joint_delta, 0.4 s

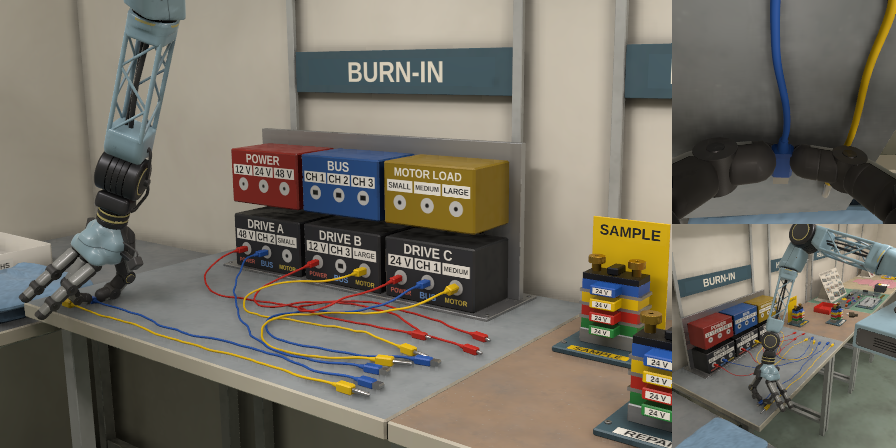R joints 1 72 27 110 -33 7 -147, 527 309 856, -14 36 -92, -98 -17 9, 8, tips 0 -18 156, 30 127 155, 0 14 159, -30 126 156. Torso joints 773. Camera -127 -1266 1330, 62 76 -20, 77 -63 -3

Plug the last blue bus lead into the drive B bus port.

R524475519503507518512492t500517490i500502499m500473481r500500500
